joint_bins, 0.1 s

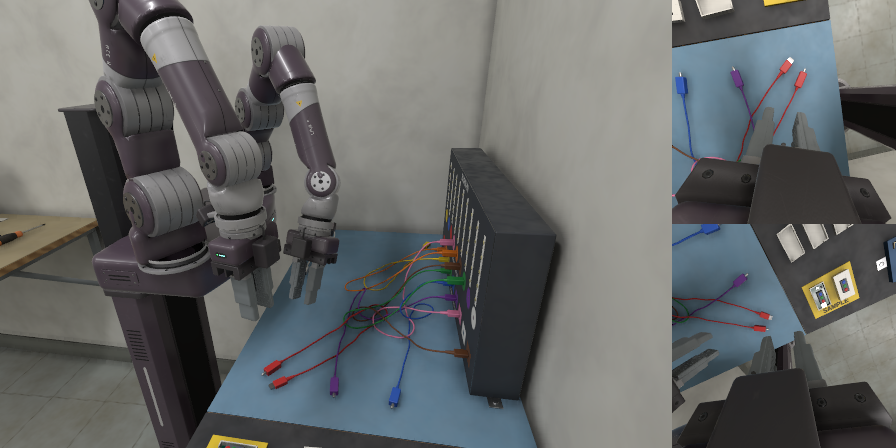R joints 29 -9 18 138 1 30 -12, 256 -294 230, 5 -2 -100, -30 -95 0, 26. L joints -45 40 -7 122 -127 -25 65, 284 -145 150, -15 -34 -93, -93 36 1, 26. Torso joints 732. Base. Camera 464 -731 562, -17 90 -40, 98 17 -3

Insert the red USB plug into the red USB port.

128 128 128 128 128 128 128 70 122 138 129 117 128 126 119 70 128 128 128 128
